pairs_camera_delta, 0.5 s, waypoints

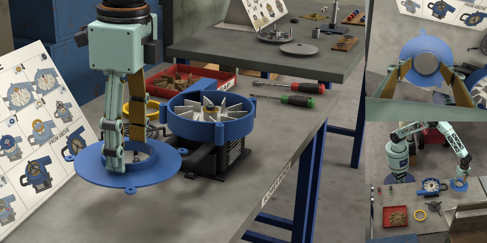R -103 48 1000, -2 92 40, 28 -38 88, 97. Base. Camera 603, 0 -92 -40

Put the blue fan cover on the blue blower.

position x=+94 y=-93 z=+113 rotation rx=+0.0 ry=+0.3 rz=-0.5 grip=-10 | base forward=+0 left=+0 turn_left=+0.0
